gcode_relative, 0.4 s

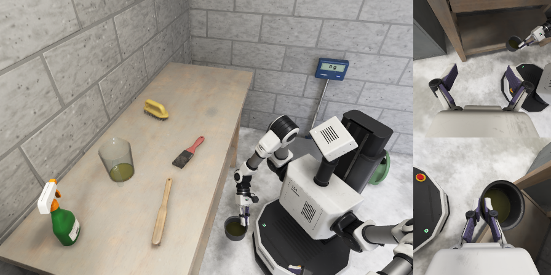R 411 -76 588, 31 63 -72, 94 -11 31, 8. L 552 276 858, 33 -68 -65, -87 -49 7, 96. Camera 900 425 1693, -37 -66 -65, -87 49 0

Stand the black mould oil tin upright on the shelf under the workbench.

T1 G91 G1 X-0.3 Y0.0 Z-7.0 A0.0 B0.0 C0.0 S0.0
T2 G91 G1 X-0.3 Y-0.4 Z-7.6
